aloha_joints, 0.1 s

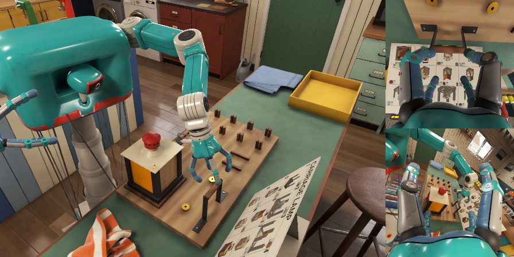R joints 35 45 5 103 128 -80 62, 417 -215 1273, -4 100 -7, 96 2 -26, 126, tips 0 -73 123, 72 0 123, 0 72 123, -72 0 123. L joints 94 27 -91 57 -94 68 -158, 647 128 1046, 35 8 -93, -82 50 -27, 71, tips 0 42 123, 42 0 123, 0 -43 123, -42 0 123. Torso joints 531. Camera 1014 -299 1628, -59 54 -60, 67 74 2
[1.633, 0.477, -1.594, 0.995, -1.643, 1.193, -2.755, 0.57, 0.000, 0.042, 0.123, 0.042, 0.000, 0.123, 0.000, -0.043, 0.123, -0.042, 0.000, 0.123, 0.610, 0.777, 0.087, 1.802, 2.237, -1.395, 1.087, 1.00, 0.000, -0.073, 0.123, 0.072, 0.000, 0.123, 0.000, 0.072, 0.123, -0.072, 0.000, 0.123, 0.531]

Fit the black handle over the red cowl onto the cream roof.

[1.594, 0.459, -1.605, 0.974, -1.665, 1.145, -2.778, 0.57, 0.000, 0.042, 0.123, 0.043, 0.000, 0.123, 0.000, -0.043, 0.123, -0.043, 0.000, 0.123, 0.610, 0.777, 0.088, 1.803, 2.237, -1.395, 1.087, 1.00, 0.000, -0.073, 0.123, 0.072, 0.000, 0.123, 0.000, 0.072, 0.123, -0.072, 0.000, 0.123, 0.531]
